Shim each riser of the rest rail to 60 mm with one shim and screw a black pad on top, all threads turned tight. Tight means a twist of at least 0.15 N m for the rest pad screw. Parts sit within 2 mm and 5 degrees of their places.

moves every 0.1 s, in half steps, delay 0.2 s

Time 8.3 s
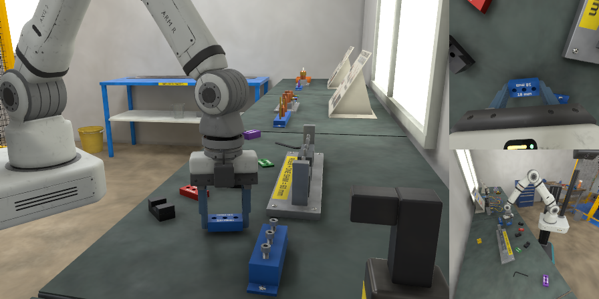C515 R499575407500600500600500500060e447446439

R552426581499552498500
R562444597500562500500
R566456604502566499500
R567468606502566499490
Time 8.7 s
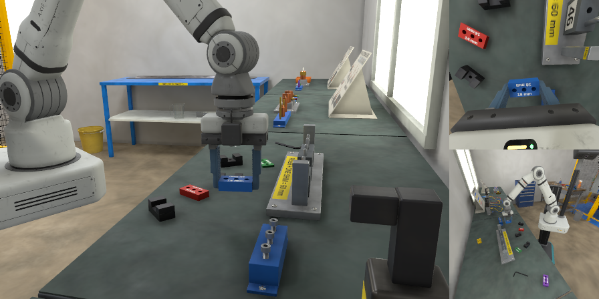C515 R506560418500600499597500476060e443440448

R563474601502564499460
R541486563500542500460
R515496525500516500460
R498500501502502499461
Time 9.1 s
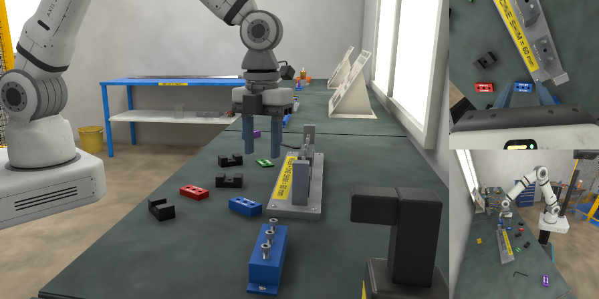C515 R519553438500600499577500436048e446440458

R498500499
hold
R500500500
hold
